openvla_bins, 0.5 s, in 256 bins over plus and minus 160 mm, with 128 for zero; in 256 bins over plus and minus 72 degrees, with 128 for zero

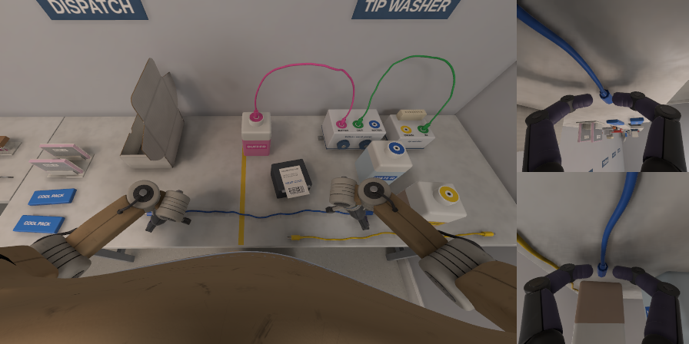R 367 143 695, 60 38 70, -4 -87 49, 24, tips 0 -21 129, 0 20 130. L -356 144 693, -58 24 78, -29 83 -47, 24, tips 0 20 129, 0 -20 129. Base. Head 6 60. Camera 1485, 0 -50 -87

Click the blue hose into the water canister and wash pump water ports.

128 132 135 128 128 128 38 128 126 130 128 131 130 128 132 135 128 128 128 40 128 131 130 128 125 131 128 128 128 128 128
